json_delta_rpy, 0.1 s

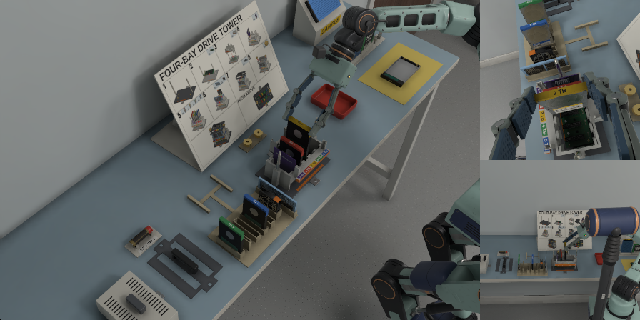R 487 309 182, -9 70 -71, 99 12 0, 69. Base. Camera -116 1136 1212, 45 -46 -76, -68 -73 4

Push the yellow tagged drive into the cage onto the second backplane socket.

{"arm": {"position": {"x": -0.5, "y": 0.0, "z": -6.8}, "grip": 0.43}}
